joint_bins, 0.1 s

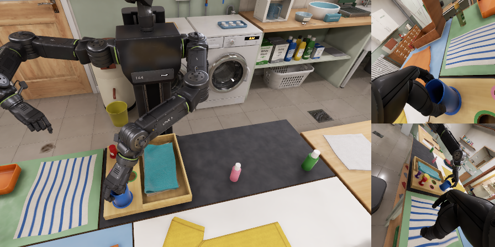R joints 76 111 -77 113 126 -67 -60, 332 -439 172, 0 0 -100, 57 82 0, 33, tips 13 8 104, 13 70 105, 6 37 62, -8 34 55, -18 33 50. L joints 86 -9 -95 50 81 -48 16, 598 -181 97, -1 -1 -100, -68 73 0, 51, tips 13 -8 104, 20 -71 105, 5 -71 105, -9 -36 47, -18 -35 43. Torso joints 670. Base. Camera 974 -54 715, -71 18 -69, 23 97 2

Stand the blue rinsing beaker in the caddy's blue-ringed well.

128 128 128 128 128 128 128 104 128 128 128 128 128 128 128 128 128 128 128 128 128 128 128 126 128 130 128 125 128 128 115 128 128 128 128 128 128 128 128 128 128 128 128 128 128 128 129 128 128 128
